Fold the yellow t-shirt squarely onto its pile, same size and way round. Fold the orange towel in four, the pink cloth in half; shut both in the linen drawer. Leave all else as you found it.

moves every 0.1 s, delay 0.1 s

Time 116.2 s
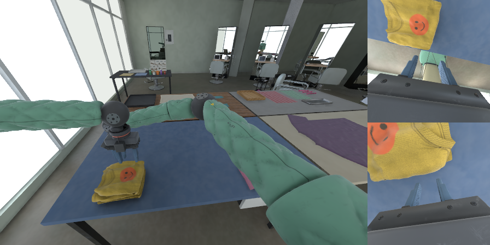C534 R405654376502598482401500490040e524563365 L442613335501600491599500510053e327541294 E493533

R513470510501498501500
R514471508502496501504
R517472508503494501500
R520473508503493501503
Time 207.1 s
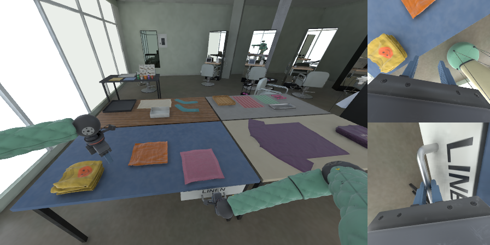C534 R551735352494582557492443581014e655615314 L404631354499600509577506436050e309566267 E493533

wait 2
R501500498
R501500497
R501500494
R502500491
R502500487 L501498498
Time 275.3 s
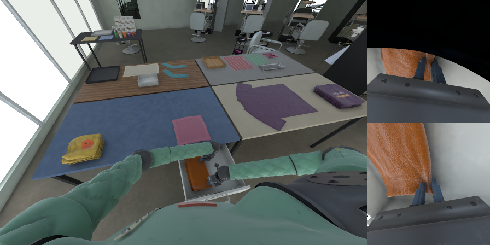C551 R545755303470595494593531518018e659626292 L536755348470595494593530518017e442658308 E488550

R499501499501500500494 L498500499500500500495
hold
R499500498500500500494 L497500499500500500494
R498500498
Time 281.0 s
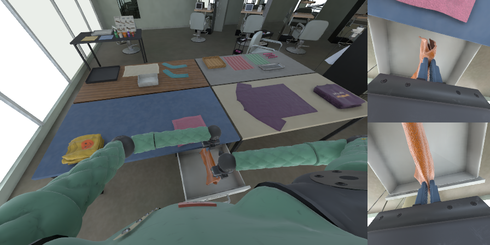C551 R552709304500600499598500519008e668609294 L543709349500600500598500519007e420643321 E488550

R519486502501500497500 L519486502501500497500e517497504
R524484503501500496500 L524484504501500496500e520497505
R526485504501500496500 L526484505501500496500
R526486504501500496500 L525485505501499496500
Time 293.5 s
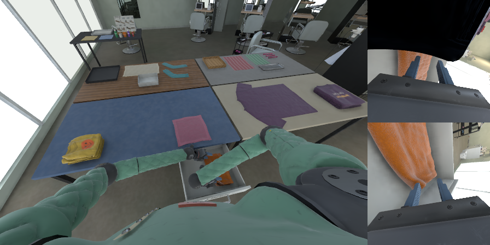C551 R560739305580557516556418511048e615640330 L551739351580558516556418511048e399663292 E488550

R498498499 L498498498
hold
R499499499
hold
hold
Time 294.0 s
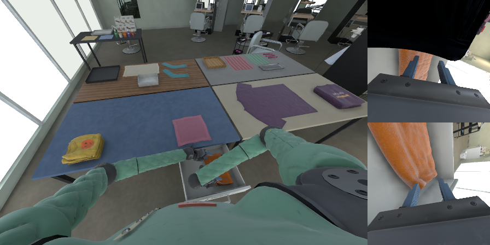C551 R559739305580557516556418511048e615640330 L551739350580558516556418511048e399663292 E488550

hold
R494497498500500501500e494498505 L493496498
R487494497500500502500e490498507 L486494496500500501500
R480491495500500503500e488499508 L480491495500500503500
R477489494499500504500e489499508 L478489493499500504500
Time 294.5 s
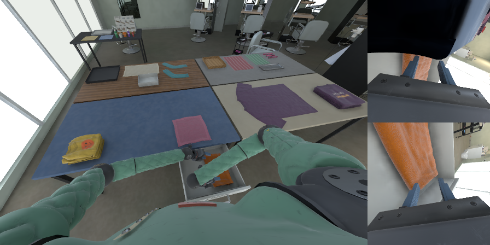C551 R556739305580558516557419511048e612640332 L547739350580558516557419511048e396663291 E488550

R480487495499500507500e497495507 L480487494498500507500
R485485496498500510500 L486485495498500511500
R488484497497500513500 L489484496497500513500
R489483497497500514500 L490482496497500514500
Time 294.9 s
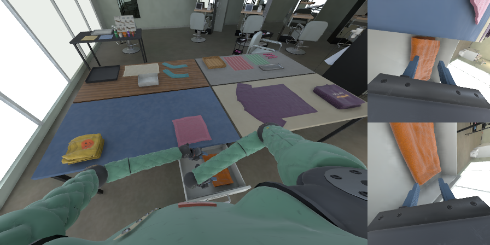C551 R548732303571569514568428514048e612638334 L539733348571569514568428514048e390662289 E488550

R491483497497500514500 L491481498497500514500e501486519
R492483497497500514500 L492482497497500514500
R492482498497500514500 L492482498497500514500
R493484498497500514500e523480499 L492485497497500514500
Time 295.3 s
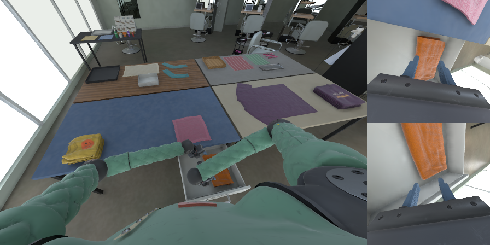C551 R544725302554583511582444516048e621631334 L535725347555583511581444517048e389657295 E488550

R494484498497500514500 L493484498497500515500
R494485499497500514500 L494485498497501515500
R495486499497500514500 L496484499497501514500
R496486499498500514500 L496485499497500514500e517483525
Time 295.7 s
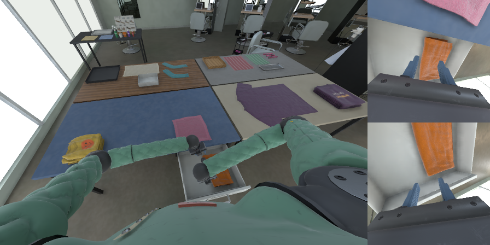C551 R541719302535593507592464519048e632623331 L532719347535593507592464518048e393652304 E488550

R497488499498500511500 L497488499497500511500
R498491499498500508500 L497491500498500508500
R498495500 L498495499499500504500
R498497500500500501500
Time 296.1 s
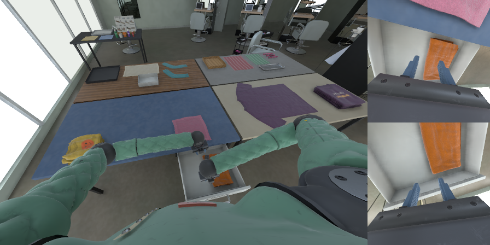C551 R540715302521598504596479519048e641616327 L531715347521598504596479519048e398646312 E488550

R498499499
hold
hold
hold
hold
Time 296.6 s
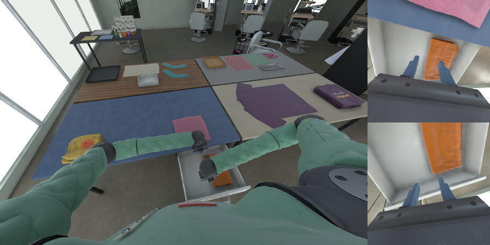C551 R540715302520598504596479519048e642616327 L531715347521598504596479519048e398646312 E488550

R502503499 L502502499
R505507499500500499503 L505507500500500499503
R508512500500500498500e501499500 L508512500
R510515500501500498503e501500500 L509515500501500498505
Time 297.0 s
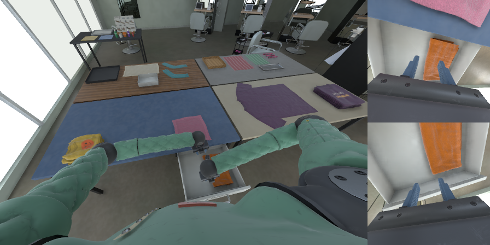C551 R541717302521598504596479519050e642616326 L532717347521598504596479519048e400647312 E488550

R510517500501500498500e501502498 L509517500
R510517500500501498500e501502498 L509518500500500498500
R510518501500501498500 L509517500500500498500
R509518501501500498505 L508517501501500498505
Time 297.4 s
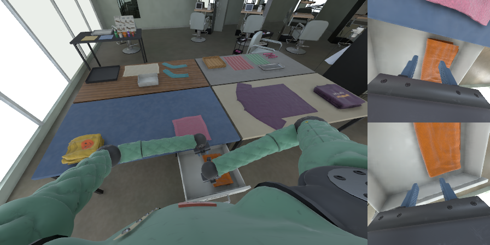C551 R546724303524597504595476519053e642617325 L536724348523597504595476519053e404650310 E488550

R508517500501500498500 L508517501501500498500
R508517500500500498500 L507518500501500498500e511506497
R507518500 L506518500e512505498
R507519501 L506518500e514505498
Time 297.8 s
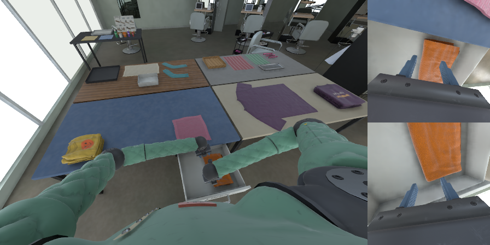C551 R550732304527596505594473518058e642620324 L540733349526596505595473519058e408654308 E488550

R507518501 L507518500500500499500e515506498
R507519501 L507519500e516506497
R506519500 L505519500e515506497
R504519500 L504519501e514506497
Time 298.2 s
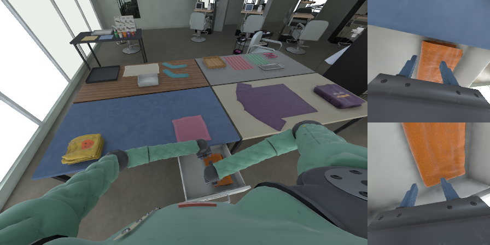C551 R553742304527596505594473519058e641622323 L543742349527596505594473519058e413656306 E488550

R503520500 L503519500e514506497
R502518500 L502518499e513505497
R501515499 L500515499
R500511498 L499511499
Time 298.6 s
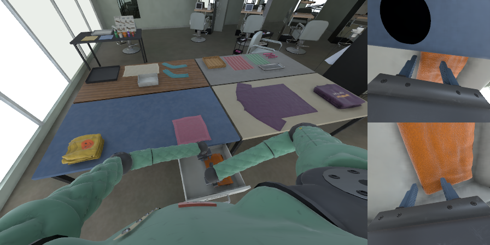C551 R555751305527596505594473518058e639625322 L545751349527596505594472519058e417659304 E488550

R499505499 L499505499
hold
hold
L500498499
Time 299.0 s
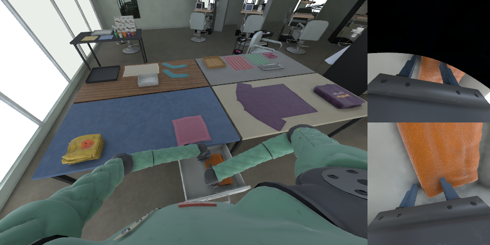C551 R555754304527596505594473519058e638627322 L545754350527596505594472519058e418660303 E488550

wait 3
R500499499 L500499499
R500500499 L500500499
R500501499 L500500499
R500501499 L500500499
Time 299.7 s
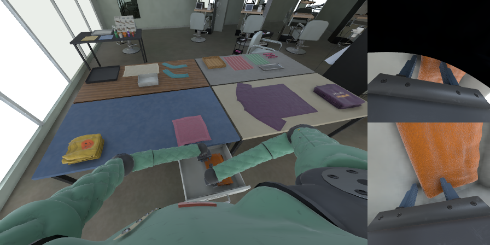C551 R555754305527596505594473518058e639627321 L545754350527596505594472519058e418660303 E488550

R500501499 L500501499
R500501499501500500495 L500501499500500500494
L500500499
R500501499
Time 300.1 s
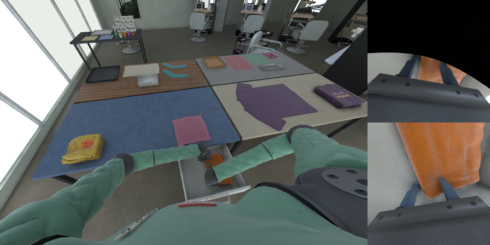C551 R555755305527596505594473518054e638627321 L545755350527596505594473519058e419660303 E488550

L500500499
R500500499500500499495 L499500499500500500495
R499500499
R499500499 L499500499
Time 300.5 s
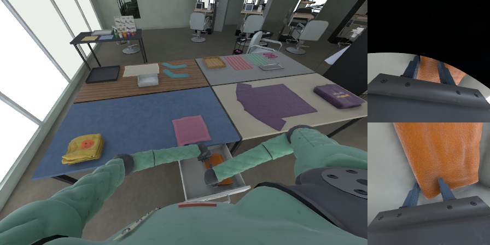C551 R555756305527596505594472518048e638628321 L545756350527596505594473519048e419661303 E488550

hold
R499501499500500500495 L499501499501500500493
hold
R499500499 L499500499500500500500
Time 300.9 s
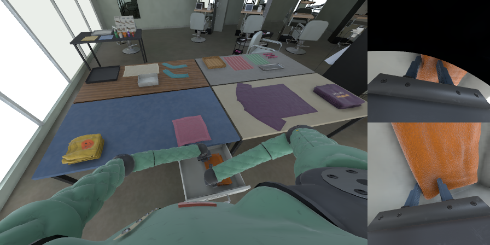C551 R555756305528596505594472518042e638628322 L545756350527596506594473518041e419661303 E488550

hold
R498500499500500501494 L499500499500500500495
hold
R499500498500500500500 L498500499
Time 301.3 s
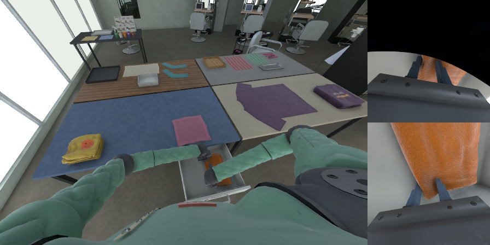C551 R555756305527596505594472518037e638628321 L545756350527596505594472518036e419661303 E488550

hold
R499500498500500500494 L498501499500500500495
hold
hold
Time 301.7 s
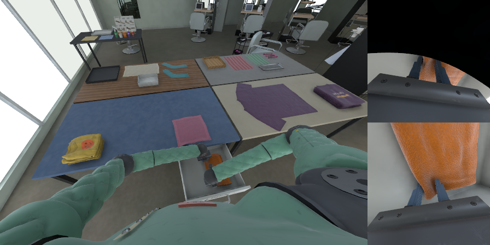C551 R555756305528596505594472518032e638628321 L545756350527596505594472518032e419661303 E488550

R499501499
R499501499500500501494 L498501499500500501493
R498500498
R498500498500500500492 L498501499500500500493
R499501498
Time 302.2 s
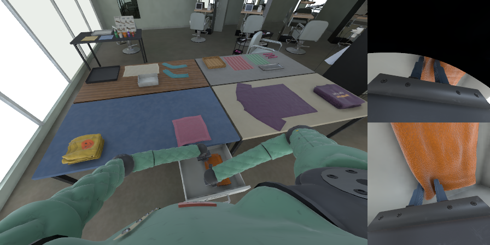C551 R554756305527596506594472518027e638628322 L545756350527596505594472518027e419661303 E488550

R499502498499500500493 L498501499500500501492
R499501498
R499501498500500501491 L498502499500500500492
hold
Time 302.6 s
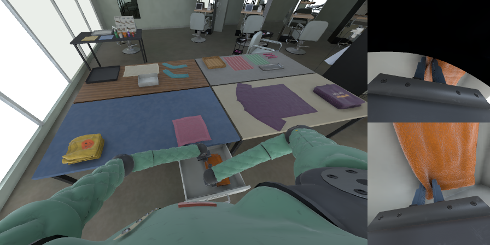C551 R554756305528596505594472518018e637628322 L545756350527596505594473518017e419661303 E488550

R499501498500500500493 L497502499500500501494
hold
R499502498499500500494 L496503499500500501495
R498501497499500501494 L496502499500499500495
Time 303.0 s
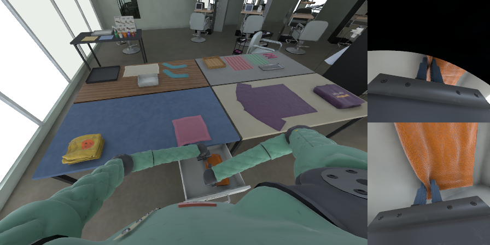C551 R554755305528596506594472518012e637628322 L544755350527596505594472518010e418661303 E488550

R498501497500500501494 L496502499
L496502499500500501500
hold
R499501498
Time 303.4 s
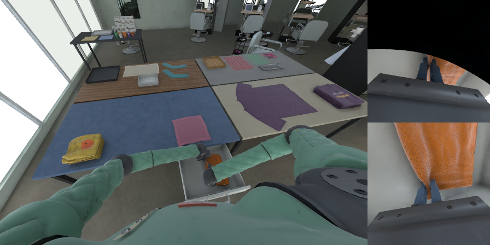C551 R553755305527596506594472518011e637628322 L544755350528596505594472519009e417661303 E488550

hold
L497501499
R499501497
hold
R499501498
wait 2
R499500498500500499500 L498500500501500499500
R499499498500499497500 L498499500501500498500
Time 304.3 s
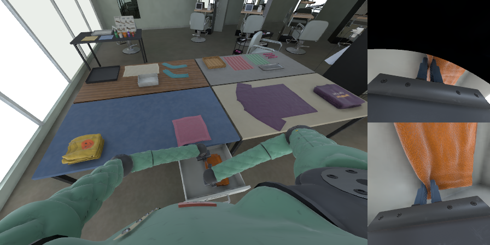C551 R553755305527596506594472518011e637628322 L544755349528596505594472519009e417661303 E488550

R499497497500499495500 L498497500501500496500
R499495497501500494500 L499495500502500494500
R500494498502500493500 L500494500502500493500
R500494498501500493500 L500493500502500494500
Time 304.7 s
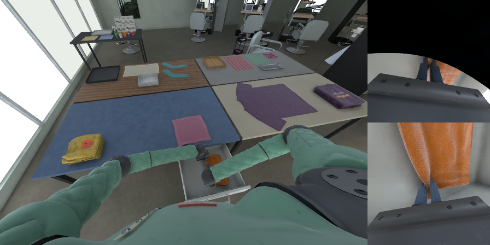C551 R553754305532595506593467519010e635630323 L543754349532595506593468518008e414661301 E488550

R500495498501500494500 L500494500502500495500
R500496499501500496500 L500496500502500496500
R500497499 L501497500501500497500
R500498499500500499500
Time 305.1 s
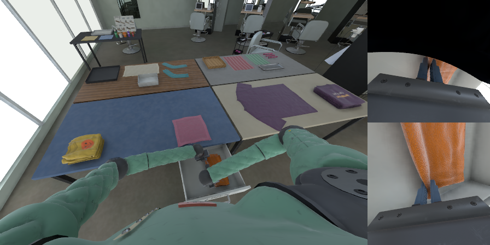C551 R554752304540591508589459518010e632632324 L544752350540591508590459517008e411662299 E488550

hold
hold
R498498498500500499510 L498497499500500500510
R496497498 L496496498500500500512
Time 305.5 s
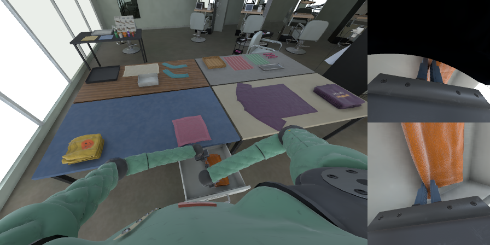C551 R553752304541591508589458518010e632632324 L544752350541591508589458517008e411662299 E488550

R495497498 L496496498
R496497498501500500511 L496497498500500499517
R496497499 L496497498
R497497499500500499500 L496497498
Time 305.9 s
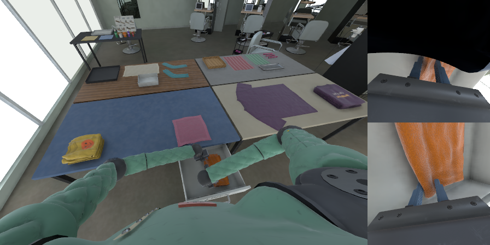C551 R552751304541591508589458518029e631633324 L543751349541591508589458517030e409662298 E488550

hold
R498499499 L499498499
R499499499
hold
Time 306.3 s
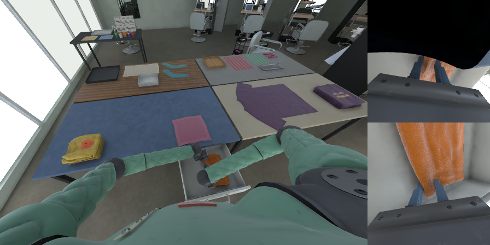C551 R551751304542590508589457518029e630633325 L542750349541591508589458517030e408662298 E488550

hold
hold
R495495498500500500503e497498505 L496495498
R491490497500500501505e496498506 L492490497500499499505
R488484497e496498505 L488484497e487494503
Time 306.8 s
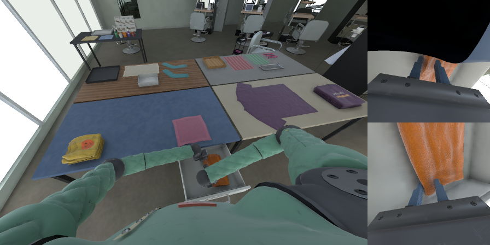C551 R550749303542591508589458518029e629633325 L541749349541591508589458518030e407662298 E488550

R486480497501501501503e497497505 L486481496500500500508e485491505
R487478497500501502500 L487478496500500502500
R490478497499500504503 L490478496500500504500
R493476497499500505500 L492476497499500506500
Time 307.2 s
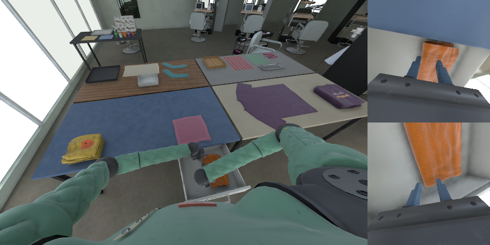C551 R545741303539592508590460517041e629631327 L536741348540591508589459518038e401659299 E488550

R493475497499500506503 L493475498498500507505
R493474498499500507500e514483501 L494474498498500507500e501486517
R493475498498500507500e514482502 L494474497498501507500
R494474499498500508500e517481499 L493474499498500508500
